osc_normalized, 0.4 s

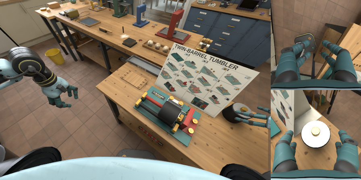R 363 -565 100, 68 18 -71, 25 -97 0, 112, tips 19 -66 131, 19 66 131, -19 65 131, -19 -66 131. L 333 337 176, 0 0 -100, 96 -27 0, 30, tips 19 23 131, 19 -23 131, -19 -23 131, -19 23 131. Base. Camera 124 5 580, 58 5 -81, 8 -100 0

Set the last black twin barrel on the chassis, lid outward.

[0.092, 0.030, -0.205, 0.000, 0.000, 0.000, -0.99, 0.000, 0.000, 0.000, 0.000, 0.000, 0.000, 0.000, 0.000, 0.000, 0.000, 0.000, 0.000, 0.000, 0.000, 0.000, 0.000, 0.000, 0.000, 0.46, 0.000, 0.000, 0.000, 0.000, 0.000, 0.000, 0.000, 0.000, 0.000, 0.000, 0.000, 0.000, 0.000, 0.000, 0.000]
